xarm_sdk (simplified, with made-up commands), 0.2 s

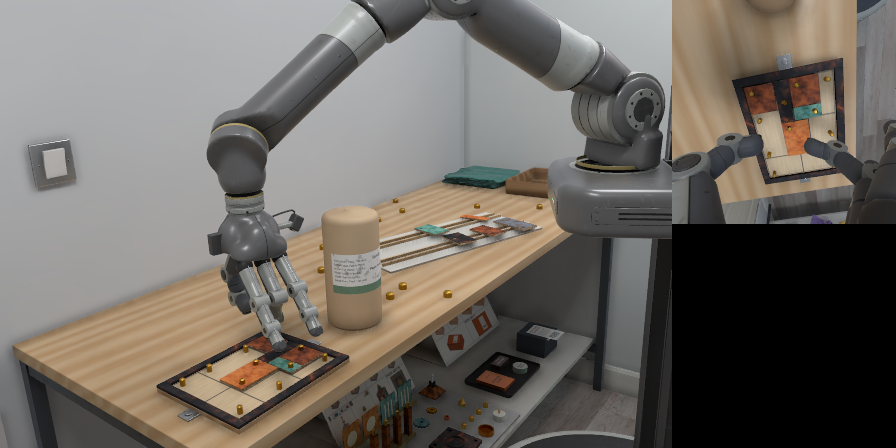R 633 325 87, -1 0 -100, -76 64 1, 48, tips 0 -37 158, 30 124 157, 0 35 161, -30 119 162. Base. Camera 268 1203 510, 24 -93 -28, -97 -23 -5
arm.set_servo_cartesian([633.1, 325.3, 87.3, 179.5, -0.1, -130.1])
arm.set_gripper_position(271)
arm.move_thumb(0.0, -36.9, 158.4)
arm.move_index(30.3, 123.9, 157.2)
arm.move_middle(0.0, 34.9, 160.5)
arm.move_ring(-30.3, 119.0, 162.0)
base.move(0.0, 0.0, 0.0)

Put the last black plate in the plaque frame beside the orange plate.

arm.set_servo_cartesian([629.8, 267.6, 112.1, 179.4, -0.6, -146.6])
arm.set_gripper_position(272)
arm.move_thumb(0.0, -37.0, 158.3)
arm.move_index(30.3, 124.3, 156.7)
arm.move_middle(0.0, 35.7, 161.0)
arm.move_ring(-30.3, 122.0, 159.0)
